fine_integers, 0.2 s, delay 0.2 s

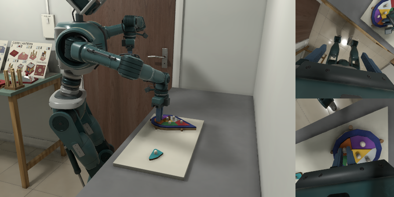R 431 -179 52, -5 -2 -100, 47 88 -3, 13. L 283 57 301, 0 0 -100, 0 -100 0, 110. Base. Camera 319 -1470 607, 4 94 -33, 100 -4 2
43148,-17885,5219,-7479,-30094,400,1282,28256,5750,30065,31408,2,10,11000,0,0,0

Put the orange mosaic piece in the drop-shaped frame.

42996,-17924,5019,-7582,-30462,43,0,28263,5753,30063,31409,5,10,11000,-14,8,0
